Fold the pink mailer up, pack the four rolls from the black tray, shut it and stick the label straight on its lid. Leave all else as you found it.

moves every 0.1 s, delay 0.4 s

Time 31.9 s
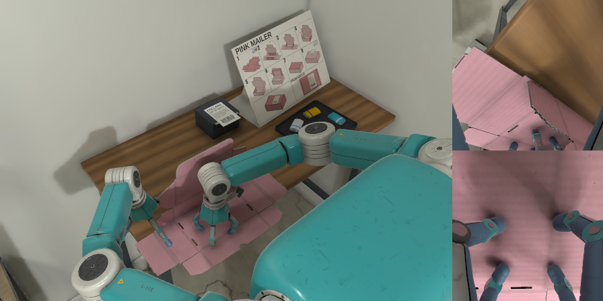C544 R493756432500600501487501401066t500462622i541500622m500541623r462500622e561692454 L447746432519597514439500579126t500605599i604500600m500396600r395500599e443685353

L483511515497499509500
L476509498496499507500
R502506502t500496501i501500501r496500501 L467506481497499506500r495500491
R506491505501500498500t500492502i504500502m500505501r493500502 L473504480r497500495
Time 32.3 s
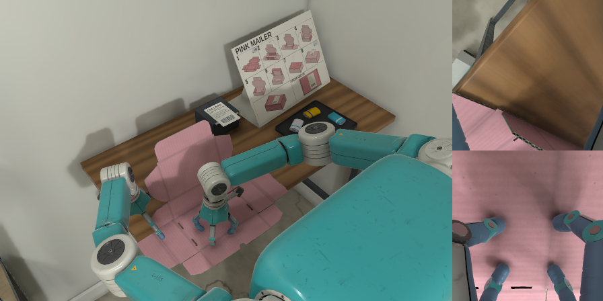C544 R493756432500600500487500401066t500462622i541500622m500541623r462500622e561692454 L439751443514597520437493577126t500605599i604500600m500396600r395500599e450687362

R512474511502500497500t500485502i512500502m500512501r485500502 L490501492r499500498
R521472522502500498500t500483500i516500500m500517500r482500500 Lr499500499
R530484531502500497500t500487499i514500499r485500499e524488527
R535493536502500497500m500509499r491500499
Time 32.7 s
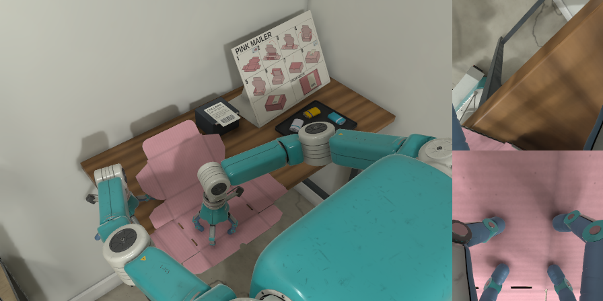C544 R493756432500600500487500401068t500460622i541500622m500541623r461500622e561692454 L428755439504599515436491577126t500605599i604500600m500396600r395500599e454686368

R536495538503500497500t500497500
R537496537503500496500
R535496536502500496500
R535497537502500497500
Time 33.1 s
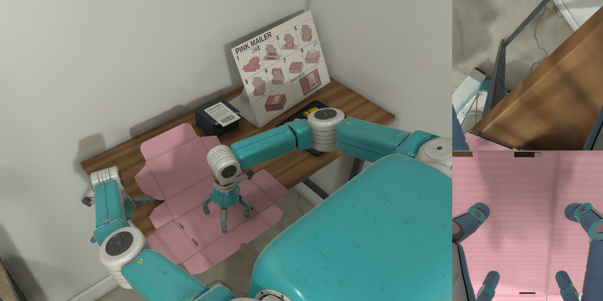C544 R503748443505600504487504401102t500442623i557500623m500557623r443500623e567687463 L427756439504599515437491577126t500605599i604500600m500396600r396500601e453686366

R535497537503500497500 Lr499500498
R535496537503500496500
R535496537502500496500
R534498536502500497500
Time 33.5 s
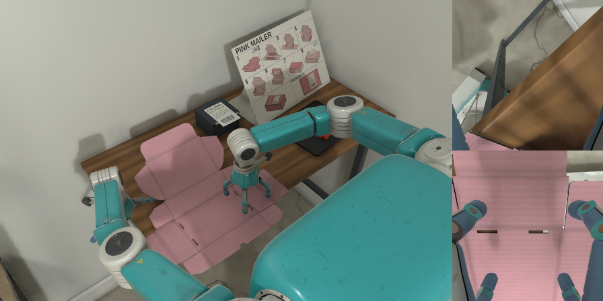C544 R518747460509599507487508401106t500440623i559500623m500560623r440500623e581684473 L427756439504599515437491577126t500605599i604500600m500396600r396500600e453686366

R533501535503500497500
R525513526503500497500
R515526515502500497500
R506527506
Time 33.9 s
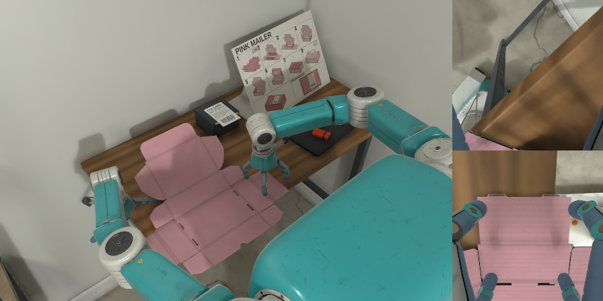C544 R533746476514598511488512402106t500440623i559500623m500560623r440500623e595681479 L427756439504599515437491577126t500605599i604500600m500396600r398500602e453686366

R502520501501500499500
R502513499
R502513499501500498500
L499500501499500500500
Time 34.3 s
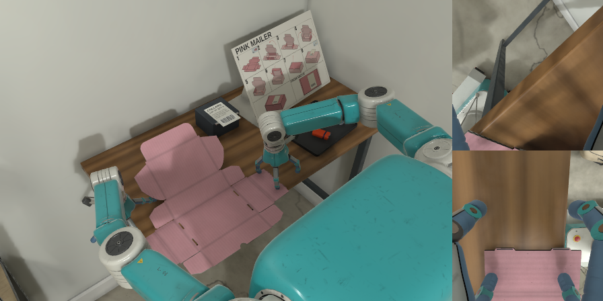C544 R543753486519597514488516402106t500440623i559500623m500560623r440500623e603682481 L427756439504599515437491577126t500605599i604500600m500396600r398500602e453686366

Rm500499502r499500501
L500499501
Rr498500501
Rm500499502
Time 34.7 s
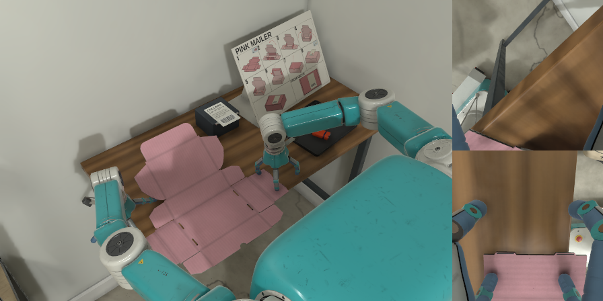C544 R542754487517598514489516402107t500440623i559500623m500560622r441500622e604684480 L427755439504599515437491577126t500605599i604500600m500396600r398500602e453686366

Rm500499502r498500501
L501499501
Rm500499502
Rr497500501
hold
Rm500498502
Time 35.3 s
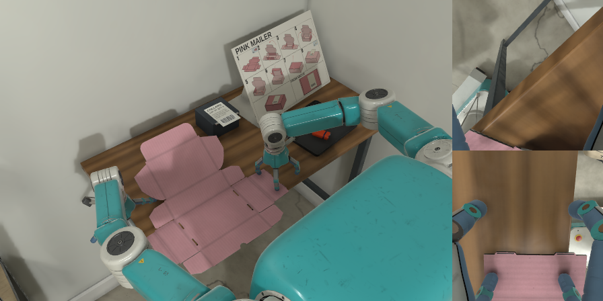C544 R542754487516598513489515402107t500440623i559500623m500560622r441500623e604684480 L427755439504599515437491577126t500605599i604500600m500396600r398500602e453686367

L507499507
Rr496500500 L523498520501500499500
L531493526502501498500
L521486518503501496500r496500495
L508480508504500494500r495500494e492491496
Rr495500500 L503474502504500494500m500498498r494500493
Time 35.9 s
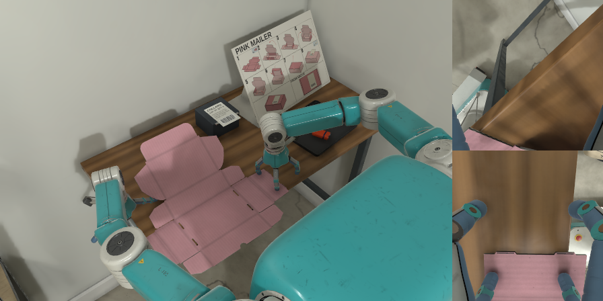C544 R542754487516598513489515402107t500440623i559500623m500560623r441500624e604684480 L428755439504599515437491577126t500605599i604500600m500396600r398500603e454686367

L504470498503501495500
L507469493501502495500r496500494
L511472487498502495500m500498498
Rr495500499 L515476481497502496500
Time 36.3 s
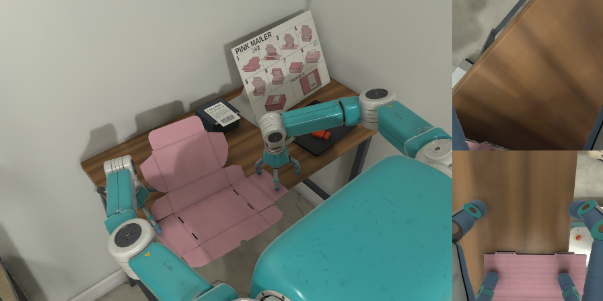C544 R542754487516598513489515402107t500440623i559500623m500560623r441500624e604684480 L438750447510598519437491577126t500605599i604500600m500396600r397500602e456684370

L519483476496502497500r496500494
Rr494500499 L521489471496501498500
L522492469496501501500e483495473
L521493468494501506500
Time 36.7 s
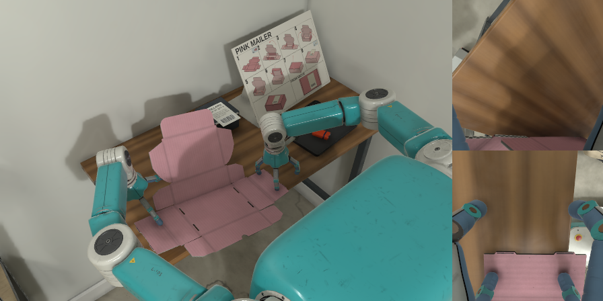C544 R542754487516598513489515402106t500440623i559500623m500560623r441500624e604684480 L441737444517597520438494578126t500605599i604500600m500396601r395500599e448680363

L521494468491502510500
L521498469490502511500
Rm500501501 L520505472492501510500
Rr497500500 L519514475495501507500
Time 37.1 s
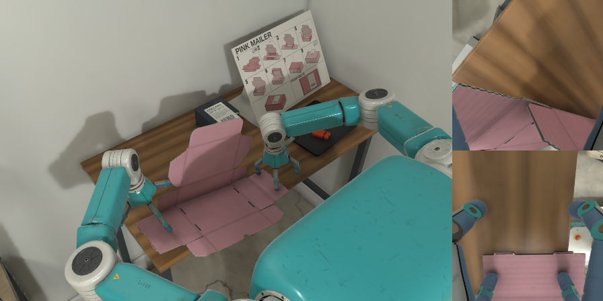C544 R542754486516598512489514402105t500440623i559500623m500559623r440500623e604684480 L450732432518597515438499579126t500605599i604500600m500396600r395500599e441679352

Rm500502500 L515518480497501503500r496500494
Rr498500500 L509515487
Rr499500501 L505508495
L502504499
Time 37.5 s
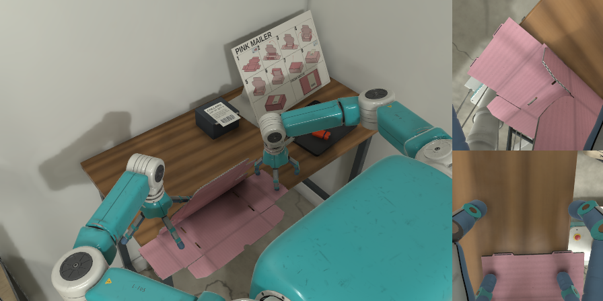C544 R542754486516598512489514402105t500440623i559500623m500558624r438500623e604684480 L458731418503600503439500579126t500605599i604500600m500396600r395500599e438675347

Rm500503501r500500501
hold
hold
Rm500504501r501500501
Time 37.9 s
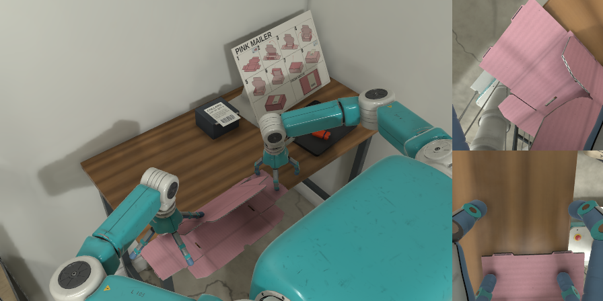C544 R542754486516598513489515402105t500440623i559500623m500558623r438500623e604684480 L463737412500600500439500579126t500605599i604500600m500396600r395500599e437678345

L499498503
Rr502500501 L490491513500500500500
L479484524501500499500
Rm500505500 L474488531505500494500
Rr503500501 L473497534509500488500
L472506534509500487500
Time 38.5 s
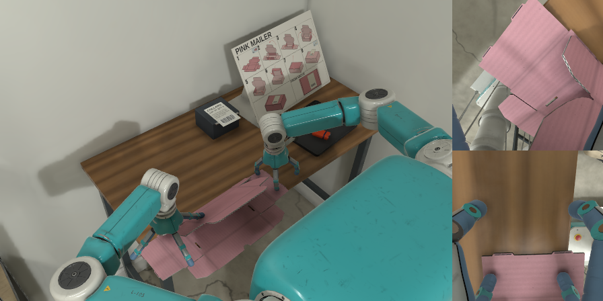C544 R542754486516598513489515402105t500440623i559500623m500558623r438500623e604684480 L463737412501600500439500579126t500605599i604500600m500396600r395500599e437678345

Rm500506500 L470509534509500489500
Rr504500501 L469511531508499494500
L468513526506498500500r498500497
L467516520504498504500r499500499
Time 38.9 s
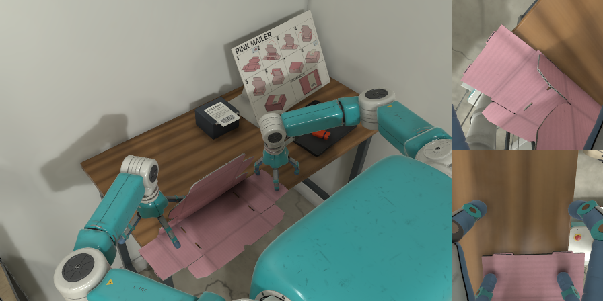C544 R542754486516598513490515402105t500440623i559500623m500558623r438500623e604684480 L453733424510599507439500579126t500605599i604500600m500396600r395500599e439678349

Rm500506500r505500501 L467519513503498505500
Rm500507500 L463514496501499505500r499500499
R503510499t500503500i496500500m500500501r507500501 L462506477499500504500
R501495498502502498500t500512500i488500500m500489500r513500501 L478501465498500503500e478498467
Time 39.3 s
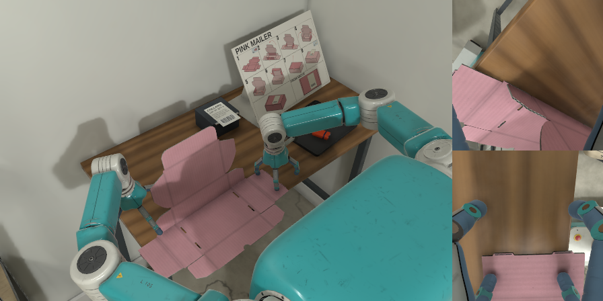C544 R542754486516598513490515402105t500440623i559500623m500559623r439500623e604684480 L440738436520596518438498579126t500605599i604500600m500396600r395500599e444681356

R498477496501502500500i487500500m500488500r514500501 L500500461497500502500
R485468489500501502500t500509500i487500500m500489500r512500500e491485502 L518500457497500502500
R469477477498500503500t500504500i488500500m500488500r511500500e477490498 L528500454497500502500
R459489470497500504500t500503500i495500500m500489500r511500500e464502492 L532501453496500502500
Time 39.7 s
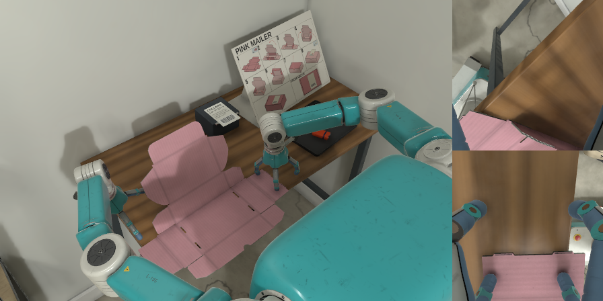C544 R542754486516598513490514402105t500441623i559500623m500559623r439500622e604684480 L425744435514597520437493578126t500605599i604500600m500396600r396500601e446682358

R456496470497500504500t500504500i495500500m500495500r505500500e464505489 L532501456496501501500
R455498470497500505500t500507500i496500500m500496500r505500500 L533500456497501501500
R456499469497500505500t500501500i497500500m500497500 L533500455497500502500
R456499469496500505500t500509499i485500498m500484497r516500497 L533500455496500502500
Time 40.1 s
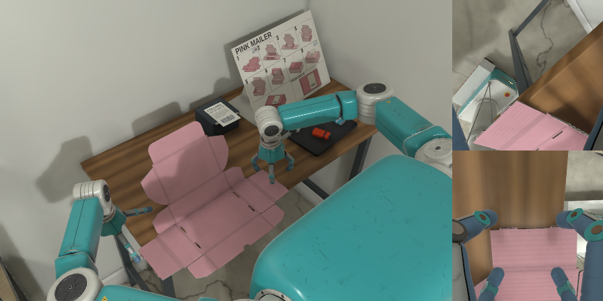C544 R535745481513599511488512401080t500453623i544500623m500546623r454500623e599679481 L429744417510598516438494578126t500605599i604500600m500396600r396500600e436682338

R456498470496500505500t500504500i499500500m500499500r501500500 L533500457496501501500
R456501470497500505500t500510499i489500498m500490498r510500498 L535502460496501501500
R457506470498500504500t500500501i506500501m500506501r494500501 L539503465497500502500
R467516477t500499500i505500501 L546505472497500502500
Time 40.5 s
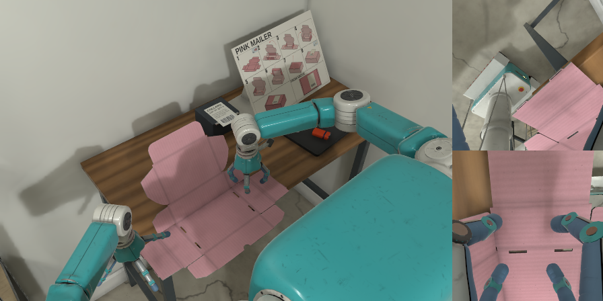C544 R516745468507600506488507401068t500458623i539500623m500539623r461500623e583682475 L443745398506599511438495578126t500605599i604500600m500396600r396500600e432680321

R482527488t500497500m500507501 L550507479496501502500
R495530496 L551508485496501502500
R500523499500500501500 L552507486496500502500
R500512500 L538505489
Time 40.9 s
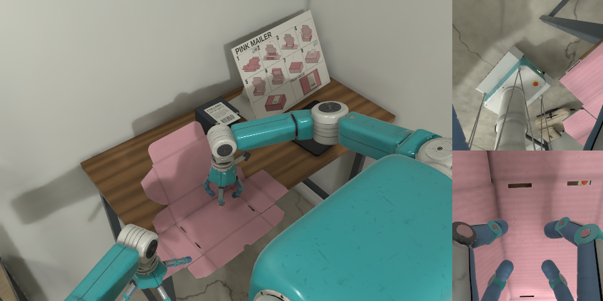C544 R496746455501600500487501401052t500465623i531500622m500531622r469500622e567684464 L458746381504600506439497579126t500605599i604500600m500396600r396500600e432679311

L518502495
hold
hold
Rr498500501
